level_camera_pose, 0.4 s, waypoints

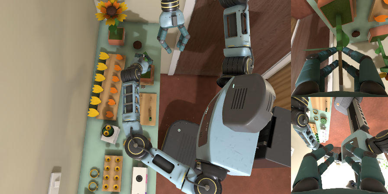R 107 780 434, 15 76 -63, 98 -3 21, 28, tips 19 -22 131, 19 22 131, -19 22 131, -19 -22 131. L 0 1094 538, 27 68 68, -91 -4 41, 11, tips 19 14 130, 19 -13 130, -19 -6 128, -19 7 128. Base. Camera 1284, 0 95 30, 100 0 0
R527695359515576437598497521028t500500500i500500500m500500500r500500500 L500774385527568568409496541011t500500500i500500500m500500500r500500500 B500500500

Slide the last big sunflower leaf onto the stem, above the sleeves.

Rm500499500 L500774385527568568409496541013t500502500i500498500m500498500r500502500
